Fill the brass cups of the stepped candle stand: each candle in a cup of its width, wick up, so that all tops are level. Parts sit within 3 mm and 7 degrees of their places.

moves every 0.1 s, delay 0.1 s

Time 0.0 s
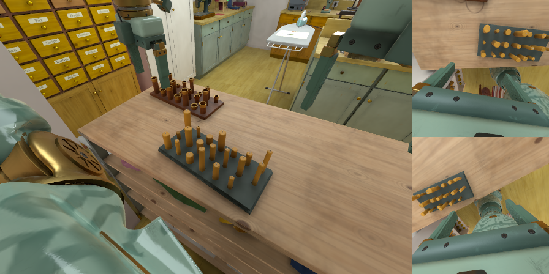C544 R555534290500600500570500429110e589490227 L471545348500600499571500429110e416484302

hold
B499502498
B497507492
R499499500 B495514483
L498500500 B493522475
B491528468
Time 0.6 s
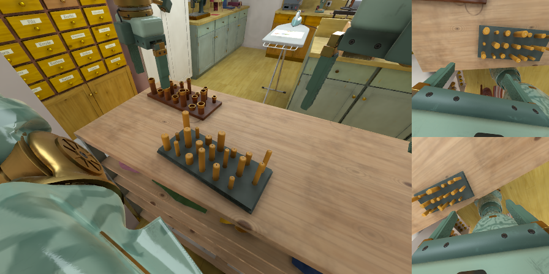C544 R555534290500600500570500429110e589490228 L471545348500600499571500429110e416484301

B490533462
B489536457
B487540453
B487541453
B487541452
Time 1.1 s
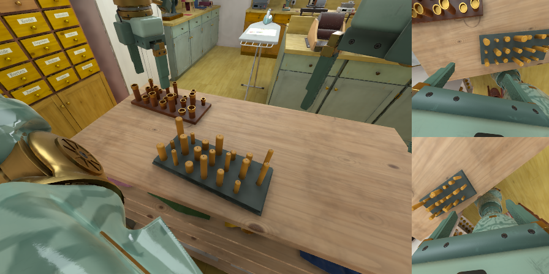C544 R555534290500600500570500429110e590490228 L471545348500600499571500429110e416484300

B488540454
B488537457
B489533461
B491528467
B493522474
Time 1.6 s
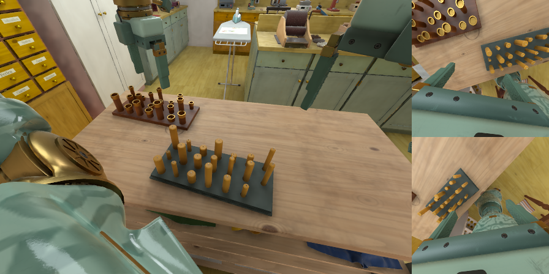C544 R555534290500600500570499429110e590490228 L471545348500600499571499429110e417484301

B495516482
R501500499 B497508491
L501499499
hold
hold
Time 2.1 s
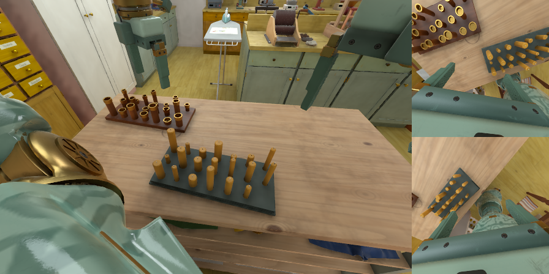C544 R555534290500600500570500429110e589490228 L471545348500600499571500429110e416484302

hold
hold
hold
hold
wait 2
R499498499 L499498499
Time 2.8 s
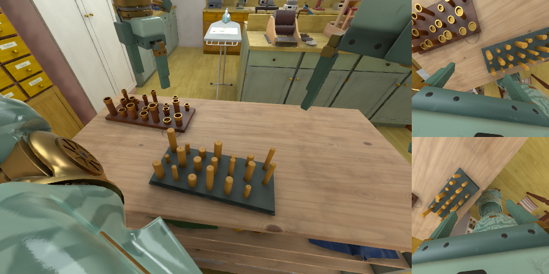C544 R555534290500600500570500429110e589490227 L471545348500600499571500429110e416484302

R499493499e498493498 L499493499e499494499
R499487499e495486497 L499487499e499487499
R499481498e494480496 L499481498e499480499
R499477498e493477495 L499477498e500476498
R499473499e491475495 L500473499e501474497
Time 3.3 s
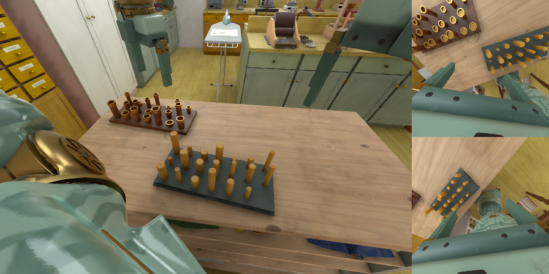C544 R557533292500600500570500429110e589490228 L472545350500600499571500429110e418485304

R500474500e491476496 L500474500e501475497
R500476500501500499500e493477496 L500476500e499477499
R500478500e494478497 L500478500500500499500e500477499
R500477500e493478497 L500477500e499478499
R500477500e494478497 L500478499e500478500
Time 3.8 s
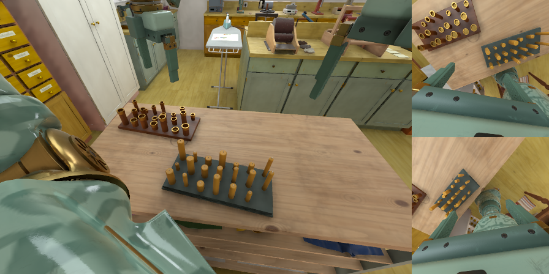C544 R560532295501600500570499429110e588490229 L476544353500600499571499429110e422484306

R500478500e494478497 L500479500e501477499
R500479500e494479498 L500478500e501478500
R500480500e495480498 L501479500e501478500
R500479500e495479498 L501479500e501478500
R501478500e495479498 L500478500e501478500
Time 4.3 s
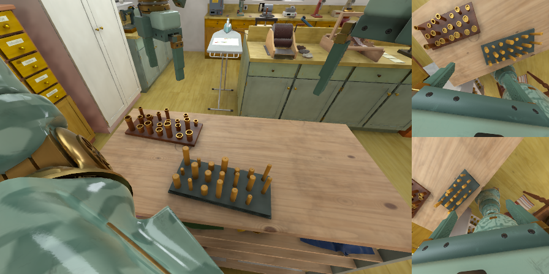C544 R563533298501600500570499429110e588490231 L479544356501600499571499429110e425483309

R501478499500500501500e495479499 L500478499e500478500
R500481499e496480499 L500480499e501479501
R500484500e497482500 L500484500500500501500e500481502
R501489501e499487500 L500490500e500485503
L501496500
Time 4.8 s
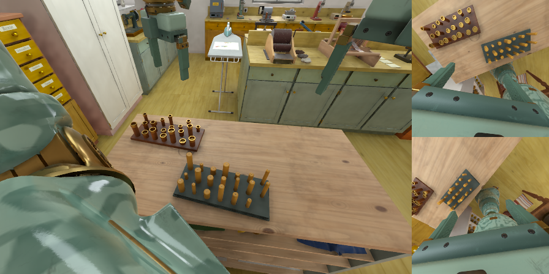C544 R566534301500600500570500429110e588490233 L481545358500600499571500429110e427483312

L501498500
hold
hold
hold
R504502491 L500508498500501500460e494508507
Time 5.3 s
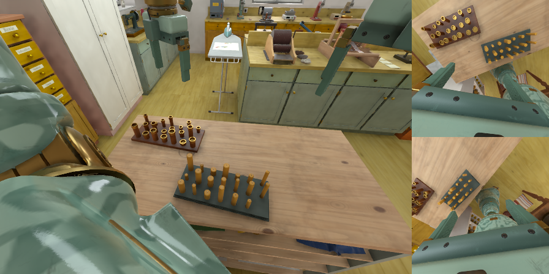C544 R566535301500600500570500429110e588490233 L482546359500600499571500429110e428483312

R511506481 L502520497500502500460e489517514
R518509471499500500500 L504533496500504500460e490521517
R523512463 L505542495500505500465
R526514458 L505547494500505500500
R527514457 L505549494500505499500
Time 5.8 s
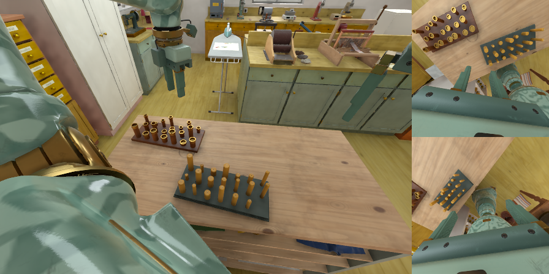C544 R574540287500600500570500429110e599491222 L483562357499600499566500425042e424491319

R527514456 L505550494500505499500
R527514456 L505550495500505500500
R527514457 L505548495500505500500
R527514457 L505548494501506500500e503529519
R527514457 L505549494501506499500
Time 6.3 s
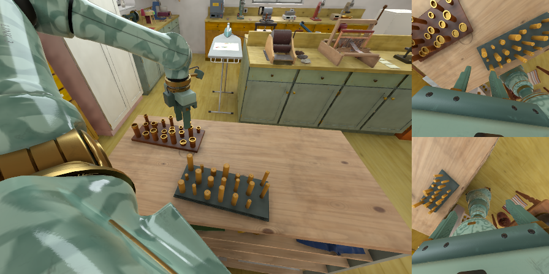C544 R589548264500600500570500429110e613496199 L486590354499600499558499419042e425504330

R527514457 L505549494500505499500
R527514457 L504547495500504500500
R528515456 L504544497500503500500
R528514456 L503532498501502499500
R527514457 L501521499
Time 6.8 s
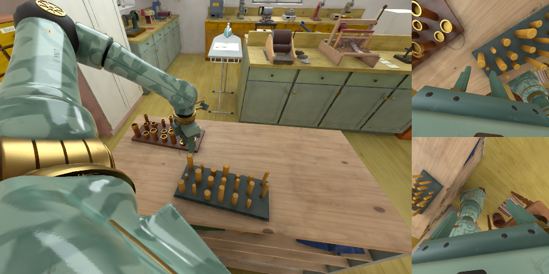C544 R604556241500600500570500429110e618505173 L489615351499600499551499414042e431517339

R525513459 L500512500
R524513462 L500507500500500500500
R519510470
R513507479
R508503488
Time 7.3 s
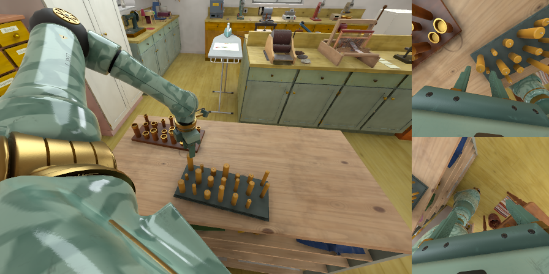C544 R615563222500600500570500429110e616518152 L489620351500600499551499414042e434520342

R505501494500500500500
R502500497
hold
hold
hold
L500507499
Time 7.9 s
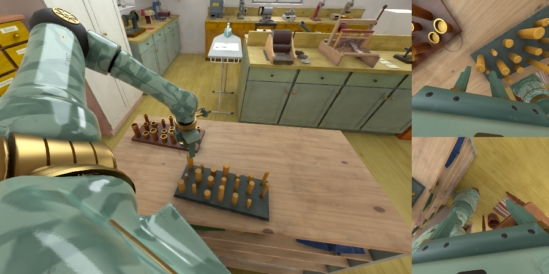C544 R617564219500600500570500429110e615521148 L489620351500600499551499414042e434520342

L500514498
L500519499
L500520500e506510505
L500514500
L499507499
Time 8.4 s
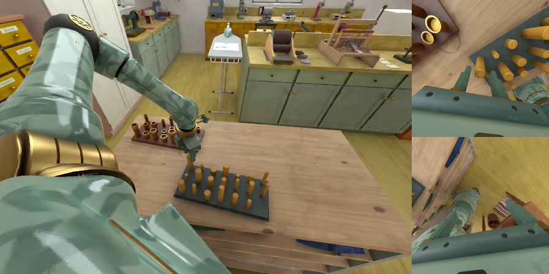C544 R617564219500600500570500429110e615521148 L489627351500600499551500414042e437523344

L500502500
hold
hold
L499500499500500500460
L499500499500500500460
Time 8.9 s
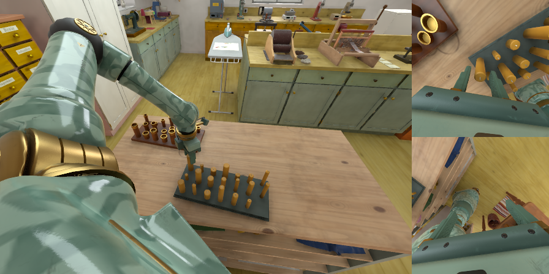C544 R617563219500600500570500429110e615521148 L489629351500600499551499414042e438524344

L500499500500500500464
hold
L500498500
L500490500
L499480500
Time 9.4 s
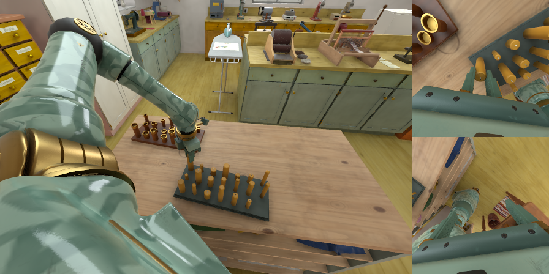C544 R617563219500600500570500429110e615521148 L489629351500600499551499414023e438523344

L498470504
L496465511
L491470524
L487478536500499501500
L485487544
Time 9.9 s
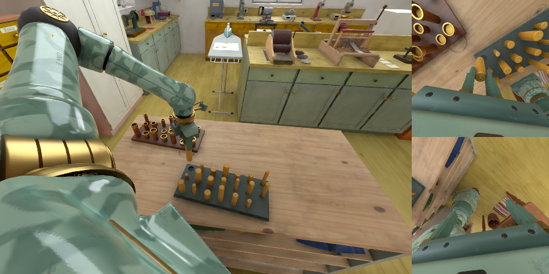C544 R617563219500600500570500429110e615521148 L487615357500600499551499414023e430519340

L484494548
L484501548
L485504545501499500500
L488509537
L491513526
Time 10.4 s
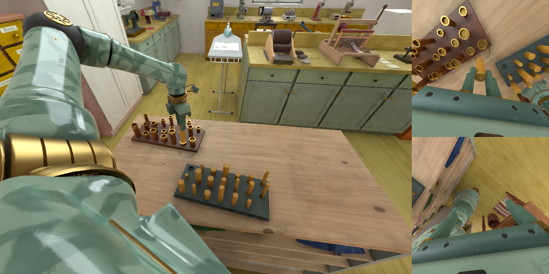C544 R617563219500600500570500429110e615521148 L479612381500600498552499415023e432521341

L495515514
L499514504
L500510500
L500506499
hold
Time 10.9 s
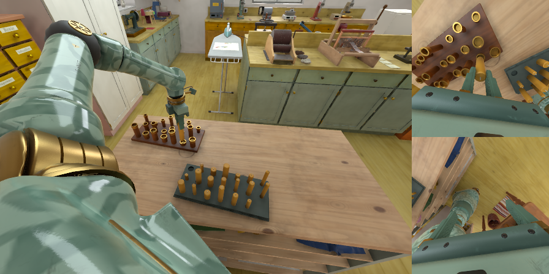C544 R617563219500600500570500429110e615521148 L476619388500600499552500415023e436525344

L500500500
hold
hold
L501502499
L502505499
L501507499
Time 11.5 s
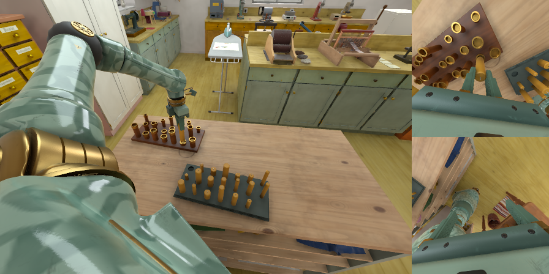C544 R617563219500600500570500429110e615521148 L477621388500600499552500415023e437525344

L500510500
L500512500
L500514500
L500511499
hold
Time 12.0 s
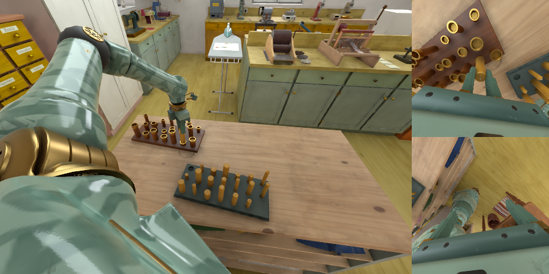C544 R617563219500600500570500429110e615521149 L477626389499600500552500415023e440527346

L499503500
L499501500
hold
L500500499
hold
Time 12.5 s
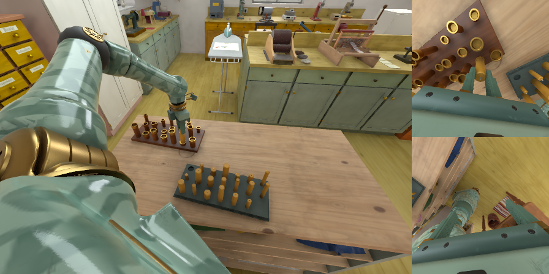C544 R617563219500600500570500429110e615521148 L477626388500600499552500415023e440527345

hold
L500500500500500500520
hold
hold
hold
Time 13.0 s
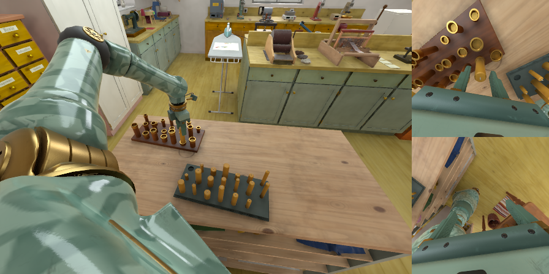C544 R617563219500600500570500429110e615521148 L477626388499600500552500415043e440527345

L499498499
L499489499
L500478500
L501471499
L503469495
L509474483500500499500e485491492
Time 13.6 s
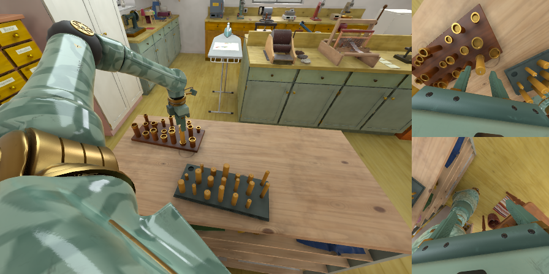C544 R617563219500600500570500429110e615521148 L477618388500600500552500415043e436524344

L517482470e485494492
L523490460501500498500e491493494
L526495454501500498500
L528497453501501497500
L528500453501501497500
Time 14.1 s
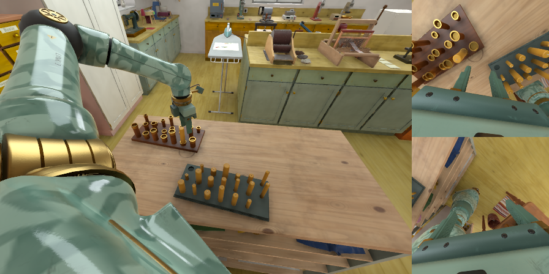C544 R617564219500600500570500429110e615521148 L487610371502600502552500415043e431519340

L528502452501501497500
L528503452501500497500
L529504451501500497500e527488506
L529504451500501497500e532492507
L529505451500501497500e538494508
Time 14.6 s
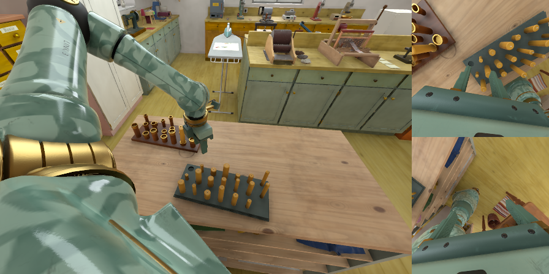C544 R617564219500600500570500429110e615521148 L502611346507600505552501414043e441512342

L528507451501501497500
L528510452501501496500
L525512456
L518514468499500498500
L511516482499500498500
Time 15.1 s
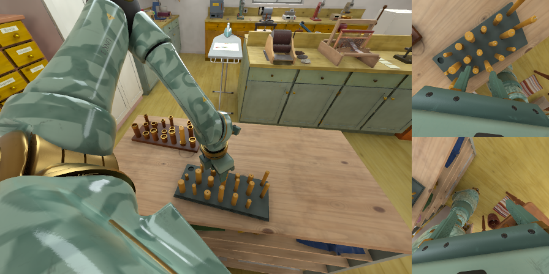C544 R617564219500600500570500429110e615521148 L516615322511599508551501414043e466510345

L505513493
L501508498
hold
hold
L500500500
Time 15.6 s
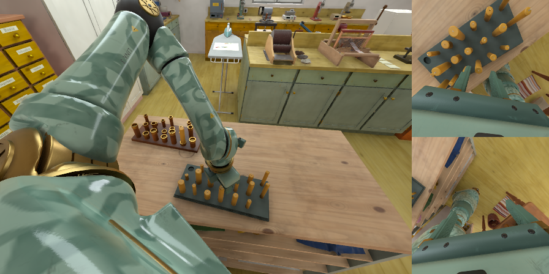C544 R617564219500600500570500429110e615521148 L519620317513599507551499414043e473515346

hold
L499501500
L498507501
L498513501e500514504
L499517501e501517505
L499519501
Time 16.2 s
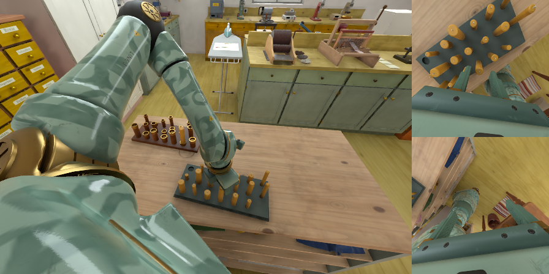C544 R617564219500600500570500429110e615521148 L519623317513599507551499414043e473518347

L499514500
L500507499
L500502499
hold
hold
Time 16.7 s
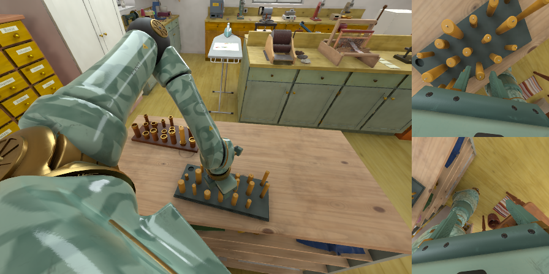C544 R617564219500600500570500429110e615521148 L518630317513599507551499414043e474524348

L500500500500500500460
L500500500500500500460
L500500500500500500469
hold
L499493500
L499483500
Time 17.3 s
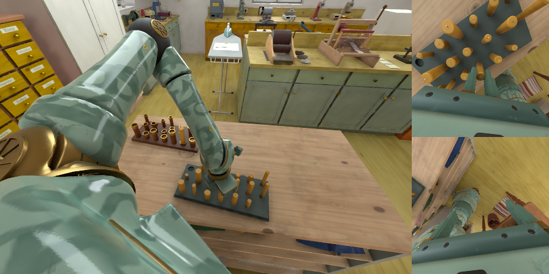C544 R617564219500600500570500429110e615521148 L518630317513599507551499414018e475524348

L497470503
L494458508
L488453517501500500500
L480457527501500501500e447470486
L473467535e439485486
